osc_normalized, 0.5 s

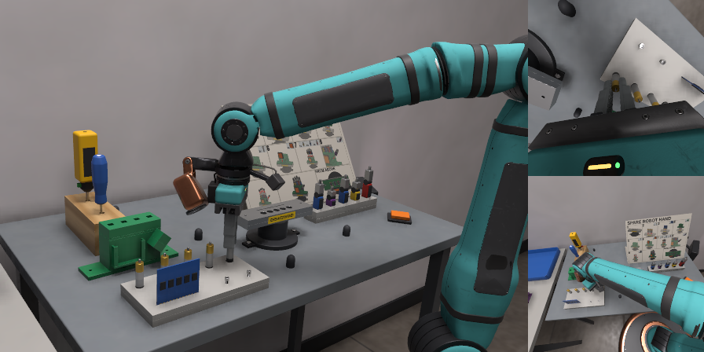R 319 393 67, 0 -1 -100, -78 63 0, 13. Camera -465 864 474, 79 -54 -29, -55 -83 7

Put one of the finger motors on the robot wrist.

[0.135, -0.212, 0.322, 0.003, 0.001, 0.414, 1.00]
